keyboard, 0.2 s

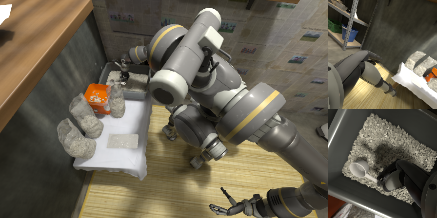R -279 916 829, -33 65 -69, 11 75 65, 0, tips 12 33 103, 20 43 105, 5 42 105, -8 36 47, -18 35 43. L 315 826 39, -70 33 64, 69 6 72, 81, tips 13 10 103, 18 -89 104, 3 -89 105, -11 -90 102, -24 -88 86. Camera 1030, 6 84 54, 100 -7 0

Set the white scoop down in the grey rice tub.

R> d8 f30 w5 k4 e3 j3
